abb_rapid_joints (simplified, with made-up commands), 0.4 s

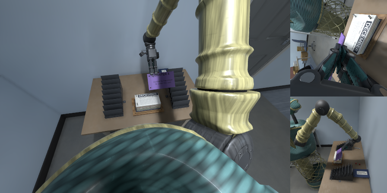R joints 140 20 -5 103 -5 -84 -79, 553 -359 1014, -72 27 -64, 60 -22 -77, 2. Torso joints 638. Base. Head -30 54. Camera 114 -37 1477, 51 -29 -81, -50 -87 0
MoveAbsJ [139.7,20.2,-5.4,103.2,-5.0,-84.2,-78.6], v10, fine, tool0;
g_MoveTo 2.1;
Set_torso [637.7];
Set_base [0.0,0.0,0.0];
Set_head [-30.1,54.0];

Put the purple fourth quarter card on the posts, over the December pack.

MoveAbsJ [128.2,19.2,0.1,98.0,0.2,-93.8,-77.0], v200, fine, tool0;
g_MoveTo 0.0;
Set_base [0.1,0.1,0.0];
Set_head [-30.0,53.9];
